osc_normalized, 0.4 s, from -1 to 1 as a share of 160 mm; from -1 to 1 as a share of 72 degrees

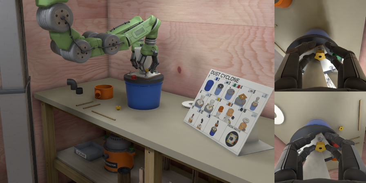R 552 134 231, -4 17 -98, -98 -17 1, 22, tips 18 -19 147, 18 19 146, -18 20 147, -18 -20 147. L 558 321 214, 5 -15 -99, 98 19 2, 22, tips 18 19 147, 18 -19 147, -18 -20 147, -18 20 147. Base. Camera 109 -1577 594, 21 94 -27, 98 -22 0

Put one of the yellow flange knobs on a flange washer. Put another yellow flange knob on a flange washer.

[0.002, -0.001, -0.049, 0.000, 0.000, 0.000, 0.64, 0.000, 0.000, 0.000, 0.000, 0.000, 0.000, 0.000, -0.007, -0.006, 0.000, 0.006, 0.000, 0.000, 0.000, 0.000, 0.000, 0.000, 0.000, 0.64, 0.000, 0.000, 0.000, 0.000, 0.000, 0.000, 0.000, 0.003, -0.006, 0.000, -0.007, -0.006, 0.000, 0.000, 0.000]
